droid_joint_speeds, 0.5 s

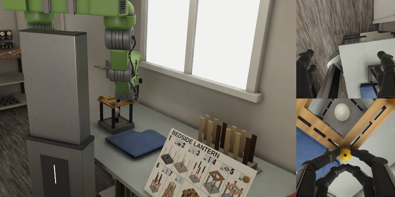R joints -11 13 16 88 111 158 114, 515 -110 204, 0 0 -100, 99 15 0, 18, tips 20 -17 145, 18 17 146, -18 4 146, -18 -5 145. L joints 30 -3 83 39 105 165 -147, 470 424 340, 0 -1 -100, 75 -66 0, 126, tips 18 74 147, 18 -74 147, -18 -74 147, -18 74 147. Torso joints 839. Base. Camera -1097 -680 826, 90 26 -34, 29 -95 4

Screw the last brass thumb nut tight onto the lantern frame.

[0.01, 0.01, -0.07, 0.09, -0.07, 0.08, 0.47, 0.97, 0.000, 0.000, 0.000, 0.000, 0.000, 0.000, 0.000, 0.000, 0.000, 0.000, 0.000, 0.000, 0.00, -0.01, 0.01, 0.00, 0.00, 0.00, 0.00, 0.00, 0.000, 0.000, 0.000, 0.000, 0.000, 0.000, 0.000, 0.000, 0.000, 0.000, 0.000, 0.000, 0.000, 0.000, 0.000, 0.000]
